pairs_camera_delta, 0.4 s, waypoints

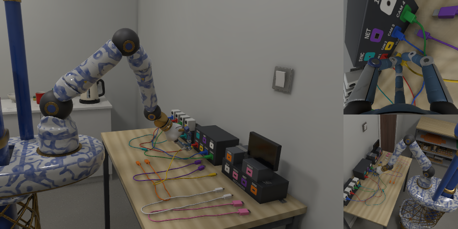R 77 148 1283, 63 63 45, -67 73 -8, 6, tips 0 -6 141, 14 2 145, -14 2 144. Base. Camera 547, 4 -96 -27

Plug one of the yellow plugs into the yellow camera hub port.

position x=+24 y=+13 z=+22 rotation rx=+0.1 ry=-0.1 rz=+0.0 grip=-6 thumb thumb_x=+0 thumb_y=+2 thumb_z=-1 index index_x=-16 index_y=-2 index_z=-8 middle middle_x=+16 middle_y=-2 middle_z=-8 | base forward=+0 left=+0 turn_left=+0.0
